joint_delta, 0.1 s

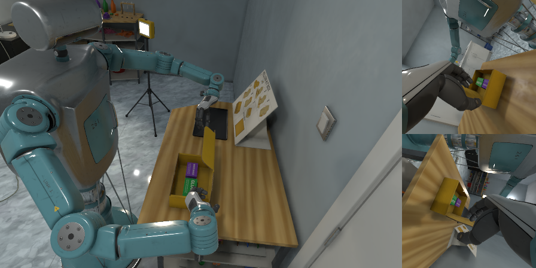R joints 54 40 -37 66 115 -87 -149, 548 -217 171, 54 63 -56, -76 65 -1, 42, tips 15 18 124, 21 75 126, 4 75 125. L joints 76 44 -78 63 141 -81 -116, 507 194 168, 13 -48 -87, 50 79 -36, 42, tips 15 -18 124, 21 -75 125, 4 -75 125. Torso joints 367. Base. Camera 493 -697 818, 1 79 -62, 99 7 9

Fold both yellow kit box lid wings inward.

R501501501502501500502501t500500500i500500500m500500500 L507501493498507507410501t500500500i500500500m499500500 T499 B500500500
